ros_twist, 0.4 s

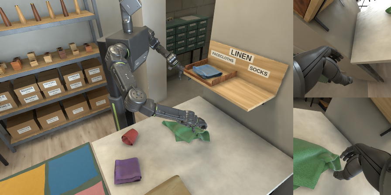R 567 -187 102, 4 8 -100, 49 87 9, 42, tips 12 12 104, 18 67 105, 3 67 105, -10 67 102, -23 69 92. L 360 280 157, 13 0 -99, -99 1 -13, 60, tips 13 -3 104, 18 -76 105, 3 -75 105, -11 -76 102, -23 -77 91. Base. Camera 662 -978 907, -38 72 -58, 90 42 -8

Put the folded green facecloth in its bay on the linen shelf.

right_twist: {linear: {x: -0.073, y: -0.060, z: -0.042}, angular: {x: 0.10, y: -0.04, z: 0.55}}
right_gripper: {position: 0.042}
right_thumb: {thumb_x: 0.000, thumb_y: 0.000, thumb_z: 0.000}
right_index: {index_x: 0.000, index_y: 0.000, index_z: 0.000}
right_middle: {middle_x: 0.000, middle_y: 0.000, middle_z: 0.000}
right_ring: {ring_x: 0.000, ring_y: 0.000, ring_z: 0.000}
right_little: {little_x: 0.000, little_y: 0.000, little_z: 0.000}
left_twist: {linear: {x: 0.000, y: 0.000, z: 0.000}, angular: {x: 0.00, y: 0.00, z: 0.00}}
left_gripper: {position: 0.060}
left_thumb: {thumb_x: 0.000, thumb_y: 0.000, thumb_z: 0.000}
left_index: {index_x: 0.000, index_y: 0.000, index_z: 0.000}
left_middle: {middle_x: 0.000, middle_y: 0.000, middle_z: 0.000}
left_ring: {ring_x: 0.000, ring_y: 0.000, ring_z: 0.000}
left_little: {little_x: 0.000, little_y: 0.000, little_z: 0.000}
cmd_vel: {linear: {x: 0.000, y: 0.000}, angular: {z: 0.000}}
